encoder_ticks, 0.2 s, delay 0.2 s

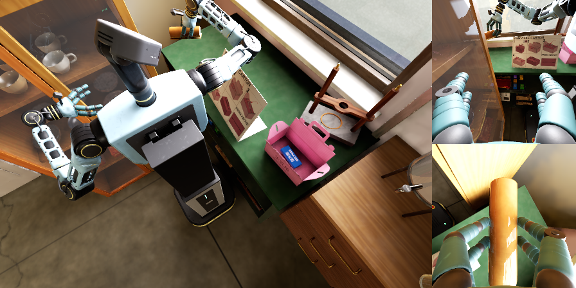R joints 40 67 -18 107 76 -87 55, 527 -350 342, 47 18 -86, 79 -52 32, 41, tips 19 -29 131, 19 28 130, -19 28 130, -19 -31 130. L joints -8 39 28 128 -64 88 -146, 357 203 364, 16 -93 -32, -99 -13 -11, 112, tips 19 66 131, 19 -66 131, -19 -66 131, -19 66 131. Torso joints 866. Base. Camera -441 -8 1065, 40 -16 -90, -52 -85 -8
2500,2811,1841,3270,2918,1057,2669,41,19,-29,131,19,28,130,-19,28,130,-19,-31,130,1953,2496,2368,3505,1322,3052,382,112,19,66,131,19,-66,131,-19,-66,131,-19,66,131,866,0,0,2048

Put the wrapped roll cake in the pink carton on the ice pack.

2488,2824,1852,3283,2928,1061,2675,26,19,-25,129,19,23,129,-19,23,129,-19,-26,129,1943,2491,2381,3516,1325,3056,384,112,19,66,131,19,-66,131,-19,-66,131,-19,66,131,866,-14,5,2021
